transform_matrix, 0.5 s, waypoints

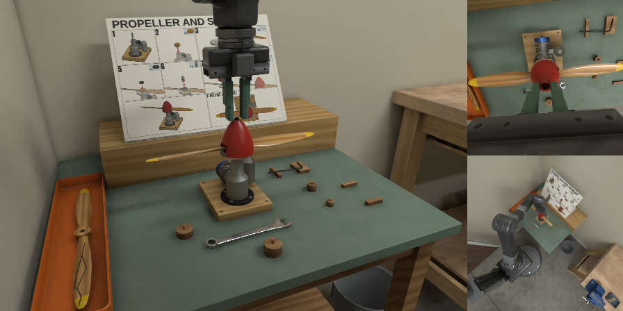R 584 193 205, 0 0 -100, -1 -100 0, 18. Base. Camera 17 411 396, 85 -32 -42, -35 -94 -1
matrix: 1.000 -0.011 0.000 0.584 -0.011 -1.000 -0.004 0.193 0.000 0.004 -1.000 0.205; gripper: 0.018
base: 0.000 0.000 0.000

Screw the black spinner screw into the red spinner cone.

matrix: 1.000 0.005 0.002 0.584 0.005 -1.000 -0.001 0.194 0.002 0.001 -1.000 0.204; gripper: 0.000
